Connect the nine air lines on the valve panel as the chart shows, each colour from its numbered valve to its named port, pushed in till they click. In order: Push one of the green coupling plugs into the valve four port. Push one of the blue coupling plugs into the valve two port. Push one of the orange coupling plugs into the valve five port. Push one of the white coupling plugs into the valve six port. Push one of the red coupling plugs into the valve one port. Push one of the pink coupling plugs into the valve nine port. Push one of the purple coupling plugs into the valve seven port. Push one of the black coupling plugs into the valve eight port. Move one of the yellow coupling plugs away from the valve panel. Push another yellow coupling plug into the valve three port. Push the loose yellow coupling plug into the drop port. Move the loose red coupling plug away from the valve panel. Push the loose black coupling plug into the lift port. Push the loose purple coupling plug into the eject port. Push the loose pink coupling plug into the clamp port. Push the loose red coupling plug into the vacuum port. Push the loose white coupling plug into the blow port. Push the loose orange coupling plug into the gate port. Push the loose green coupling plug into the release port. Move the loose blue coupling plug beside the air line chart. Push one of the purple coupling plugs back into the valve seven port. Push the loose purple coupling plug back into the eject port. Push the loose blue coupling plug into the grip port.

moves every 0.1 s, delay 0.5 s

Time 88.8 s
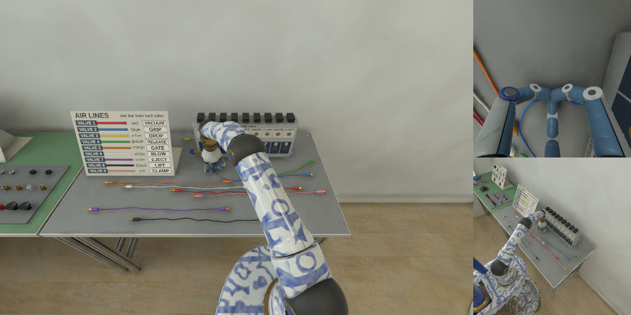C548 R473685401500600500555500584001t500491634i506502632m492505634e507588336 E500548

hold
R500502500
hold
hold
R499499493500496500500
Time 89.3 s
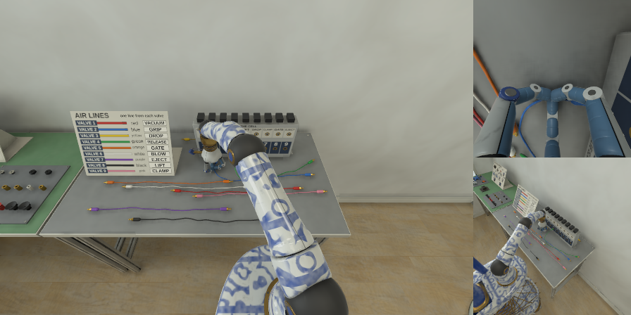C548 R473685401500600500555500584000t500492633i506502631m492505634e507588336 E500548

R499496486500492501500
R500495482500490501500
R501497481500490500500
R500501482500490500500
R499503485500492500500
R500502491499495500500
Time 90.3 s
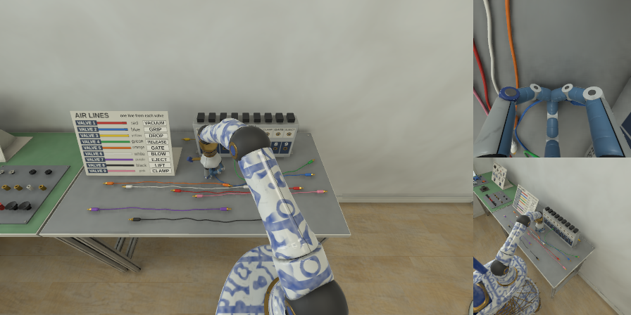C548 R473685392499600501539500592000t500492633i506502631m492505634e509580333 E500548

hold
Rt500506495i494498495m509494492
Rt500498497i502502498m501499496
Rt500489499i510507500m492504498
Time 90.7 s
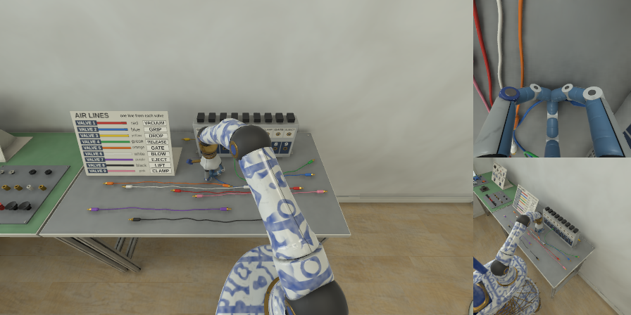C548 R473685390500600500536500593000t500492633i506502631m492505634e509579332 E500548

Rt500486501i513509502m489506499
Rt500488501i513509503m488506501
Rt500495500i507504502m493503501
Rm498501501
hold
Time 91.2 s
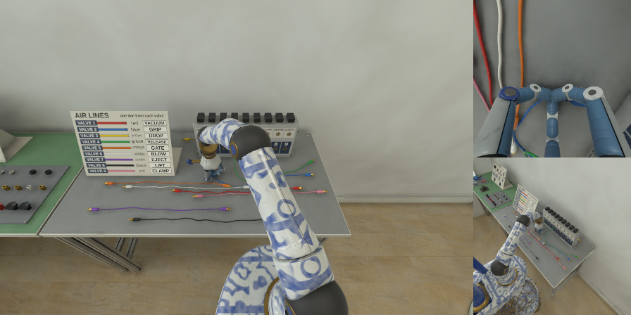C548 R473685390500600500536501593001t500491633i506502631m492506633e509579332 E500548

hold
hold
R500494500502501500500
R500483501504504501500
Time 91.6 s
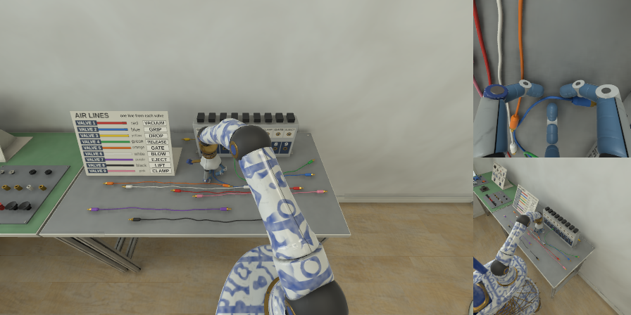C548 R473685390500600500536501593030t500477633i520511633m480511633e509579332 E500548

R500479501508509503500
R500484503513514505500
R500491504516518506500
R499494505518520506500
R500495505518520506500
R499495504518520507500
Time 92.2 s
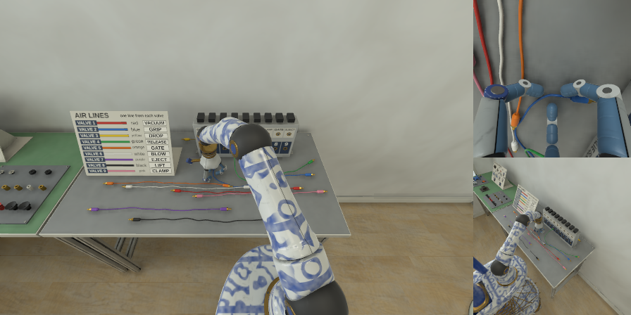C548 R473682391499600502539498592030t500477632i520511633m480511633e509576331 E500548

R499495504518519507500
R499495504517519506500
R499495503513514504500
R500497502507507501500
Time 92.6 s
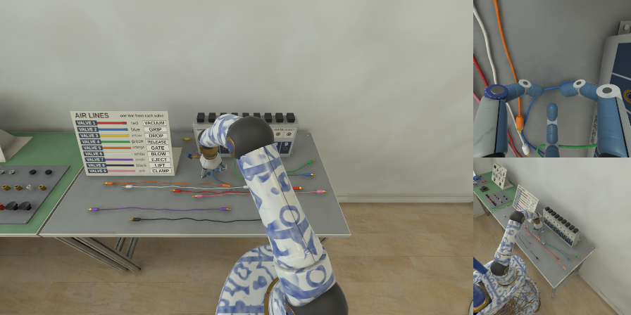C548 R473678393494597524560484578030t500477632i520511633m480511633e507566323 E500548

hold
hold
R500500500501500500500
R500500500
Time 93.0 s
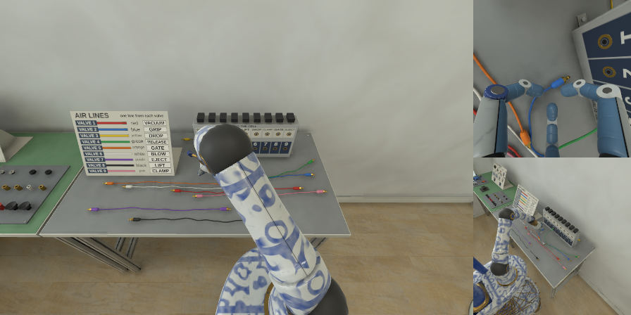C548 R473675396495587549581475553030t500477632i520511633m480511633e494563311 E500548

hold
hold
R501504508499503500500t500501500i498499499m501499499
R502509515499505500500
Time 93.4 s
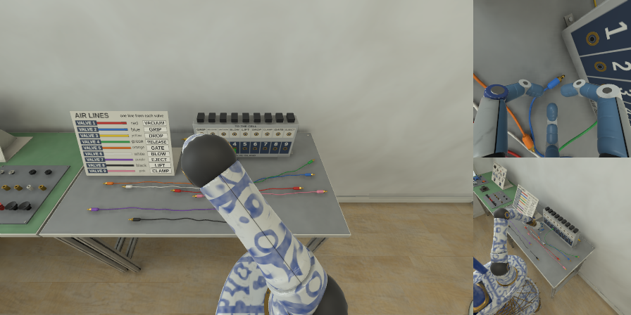C548 R473674396498584554584473546030t500477632i520511633m480511633e489564307 E500548

R503514517500506500500t500501500i499499500m501499500
R503517514500505500500
R501516508
R501514504
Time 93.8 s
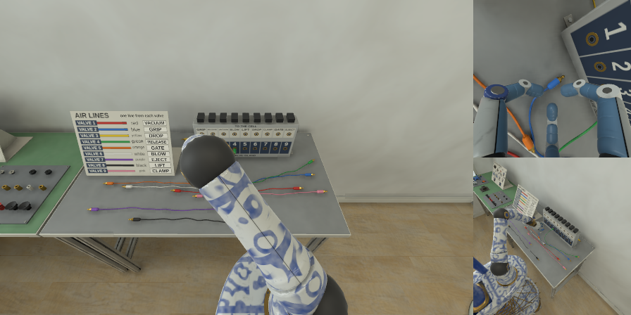C548 R473674397498584555585473546030t500477632i520511633m480511633e489564307 E500548

R500508501
hold
hold
R500501500t500502500i497499500m503499500
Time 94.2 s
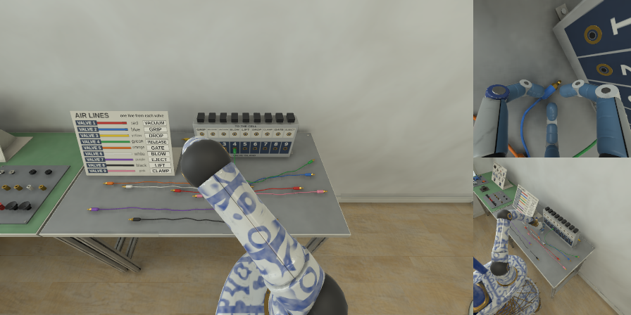C548 R474680403502584554588473539027t500478632i519510633m481511633e487571311 E500548

Rt500508500i495498500m504497500
R500502500t500509500i495498500m504497500
Rt500504500i495497500m504497500
Rt500503500i495497500m504497500
Rt500500499i498499498m502498498
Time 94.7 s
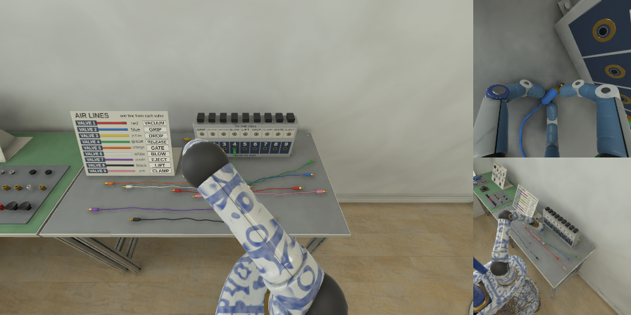C548 R474683404502584554588473539027t500479632i519510633m482511633e486574313 E500548

Rt500502498i496498497m504497497
hold
hold
Rt500503498m504497497
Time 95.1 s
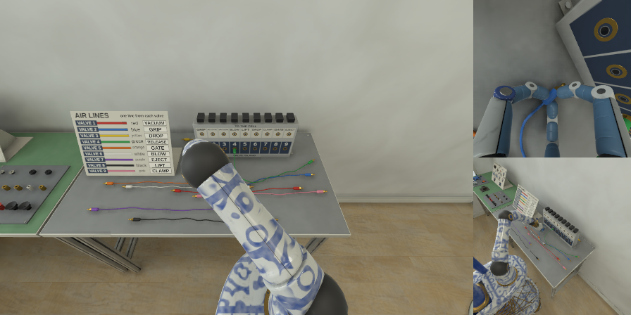C548 R474683404502584554588473539015t500486633i514508633m486509633e486574313 E500548

Rm505496496
Rt500504497i498498499
Rm506495495
Rt500505497i497498499
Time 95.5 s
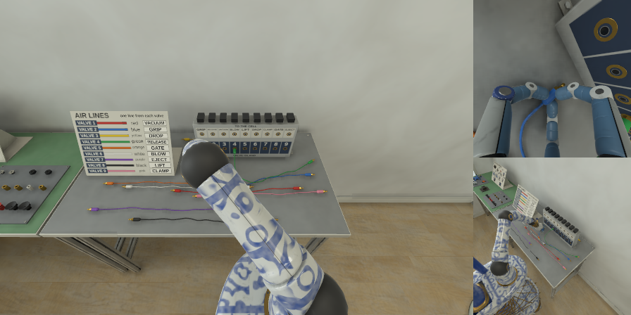C548 R474684404502584554588473539013t500486632i512507631m487508632e485574313 E500548

Rt500505496i497498499m507494494
R500499499t500506496
R500490494i496497499m508493493
R500479488501500500500t500507495m509492493
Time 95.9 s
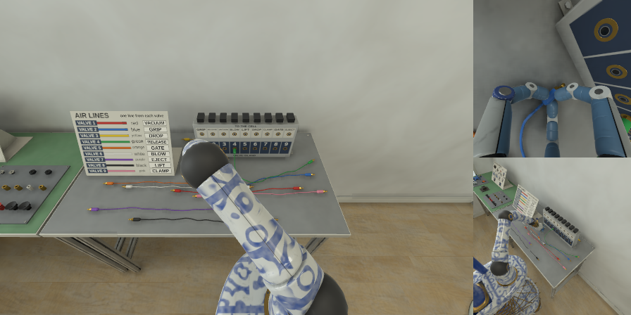C548 R474684404502584554588473539012t500486632i511506630m487508632e485574313 E500548

R500467482504499500500t500506496i499499500m507493494
R502463478509499500500t500507495i499499500m508493493
R504469476515499499500i498499500m509492492
R505478481519498499500t500509494i497498499m510491491
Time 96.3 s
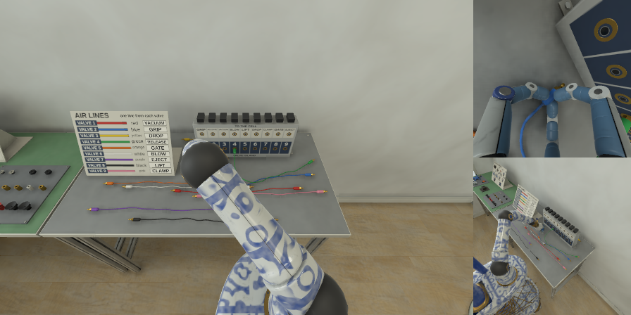C548 R474683403502584554588473539011t500487632i510506630m487508632e485574313 E500548

R504494503517498499500t500509493i496498499m511490490
R503509525512499500500
R502513533i497498499
R501507527
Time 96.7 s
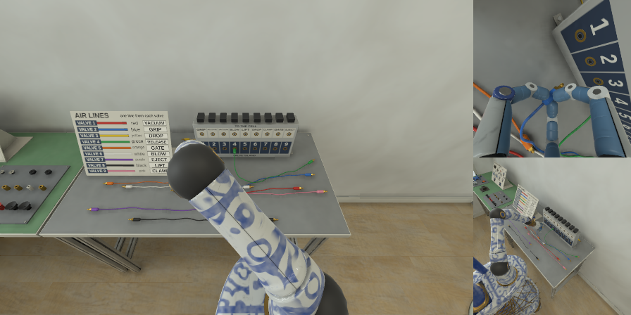C548 R474670396500579561588470538010t500487632i509505629m487508632e484565302 E500548

R500501515
R500500506501500500500
R500500501t500507495i502501503m507491493
Rm507491492
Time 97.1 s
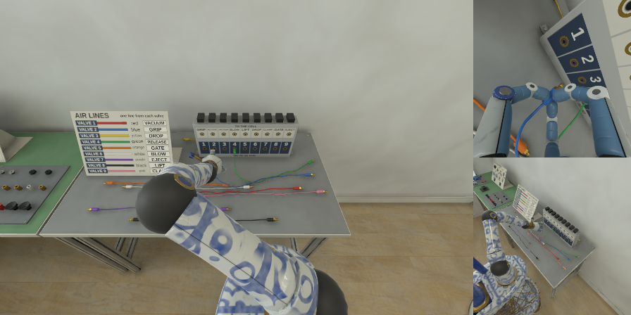C548 R476669399499565576587462533009t500487632i509505629m487507632e473571291 E500548

R500500501t500507494
R498500508498499500500m508491492
R496499514497498500500
R497498518497498500500t500508494i500500501
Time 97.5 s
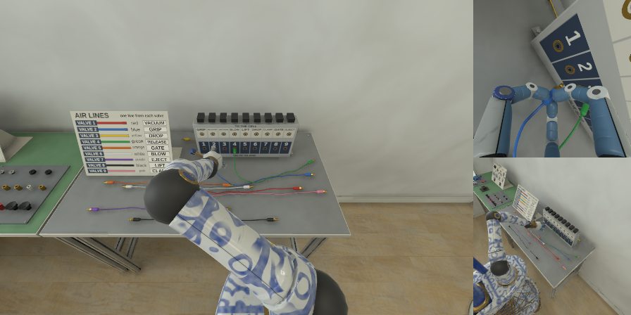C548 R476670405500564577587462533010t500487632i509505629m487507632e473575296 E500548

R498498516498498500500t500507494
R499499513t500508494
R500499511500499500500
R500499508504500500500
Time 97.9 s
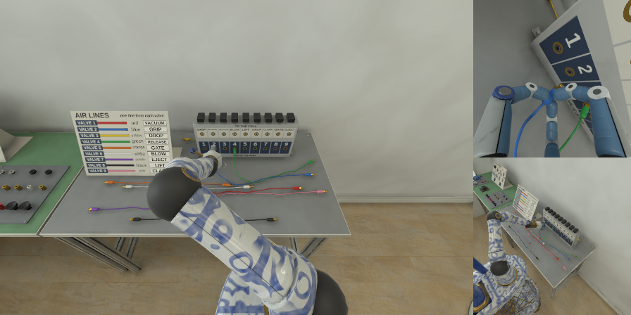C548 R475670407499565576586462534011t500486632i510506631m487507632e474575298 E500548

R500497505508500500500
R500497505507500500500m508491492
R500498506i500499500
R501499505i495497495m510492492
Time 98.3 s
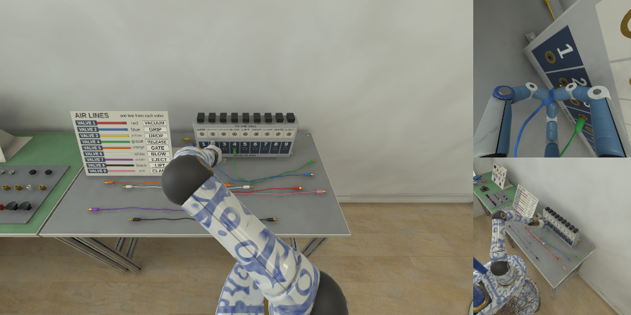C548 R474669413498567574585463536011t500486632i510506631m487507632e478574304 E500548

Rt500509494i493496493m511492491
Rm512491491
Ri495497497
R501500503501500500500t500511493m513491490e496505499
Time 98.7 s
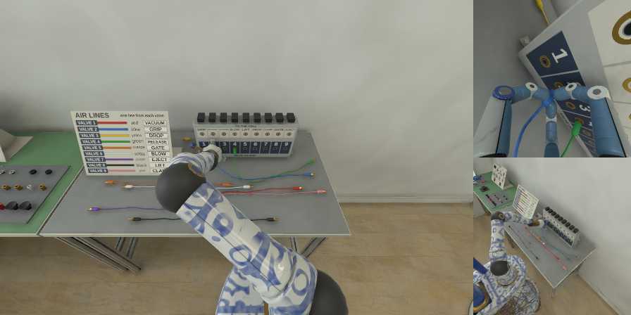C548 R474668416498561579585460534011t500487631i510506632m486506631e475578303 E500548

R502501502506500500500t499511492i495497498m514490489
R503502502510500500500t499512491m515490488
R503501503510500500500
R503500504508500500500
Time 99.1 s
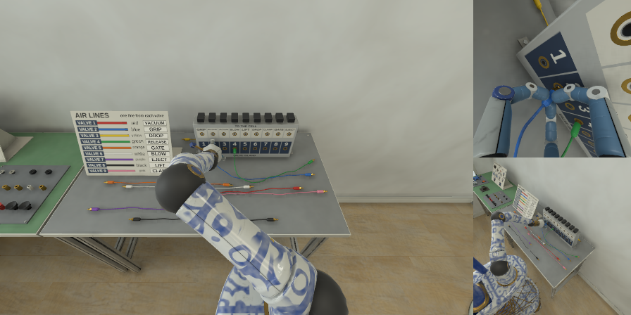C548 R474668416498561579585460533009t500487631i507504628m486506631e475579303 E500548

R502500506
R502500507t499511491i496498499
hold
hold
